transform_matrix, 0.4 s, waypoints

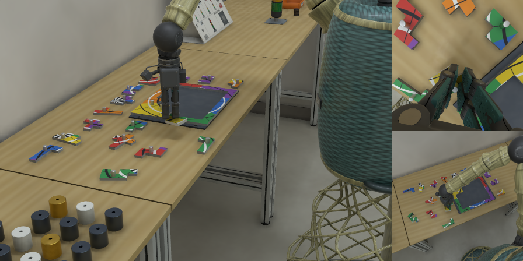R 628 -79 75, 0 1 -100, 12 -99 -1, 11. Base. Camera 485 1478 747, 4 -90 -43, -100 -4 -1
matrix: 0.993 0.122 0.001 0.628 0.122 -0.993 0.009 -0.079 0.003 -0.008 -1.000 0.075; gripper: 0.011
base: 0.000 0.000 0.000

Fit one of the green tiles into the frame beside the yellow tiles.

matrix: 0.872 -0.489 0.003 0.630 -0.489 -0.872 0.001 -0.157 0.002 -0.003 -1.000 0.076; gripper: 0.007
